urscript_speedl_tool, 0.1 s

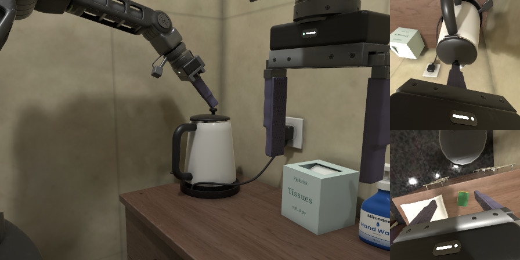R 135 88 342, 0 100 0, -55 0 83, 110. L 51 76 926, 58 79 20, -32 -1 95, 0. Camera 1155, 0 17 99, 100 0 0

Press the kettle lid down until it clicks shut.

speedl(in_tool([-0.009, 0.003, 0.003, 0.00, 0.00, 0.00]), a=5) # right
rq_move(0) # right
speedl(in_tool([-0.053, -0.003, -0.076, 0.00, 0.00, 0.00]), a=5) # left
rq_move(162) # left
